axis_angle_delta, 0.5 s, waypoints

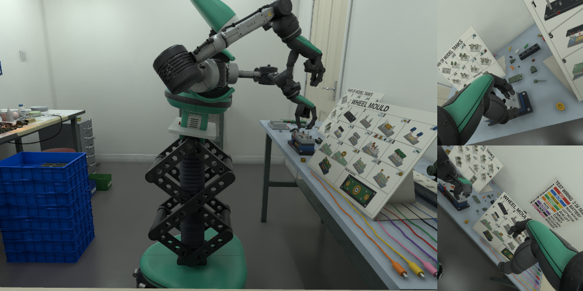R 331 -345 1125, 1 0 -100, 97 26 1, 68, tips 15 5 124, 23 88 125, 6 88 125, -10 40 66, -21 39 59. L 449 -44 932, 1 0 -100, -99 -15 -1, 29, tips 15 -25 124, 24 -69 126, 6 -69 125, -10 -41 64, -22 -39 58. Base. Camera 60 -1243 1164, 2 97 -26, 100 -2 2

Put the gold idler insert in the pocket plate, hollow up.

right position: 0.0 0.0 0.0; gripper: 6.8; thumb: 0.0 0.0 0.0; index: 0.0 0.0 0.0; little: 0.0 0.0 0.0
left position: -2.6 -8.3 -7.1; rotation: 0.11 0.05 0.99 6.0; gripper: 3.0; thumb: 0.0 0.0 0.0; index: 0.0 0.0 0.0; middle: 0.0 0.1 0.0; ring: 0.0 0.0 0.1; little: 0.1 0.0 0.2
base: 0.0 0.0 0.0
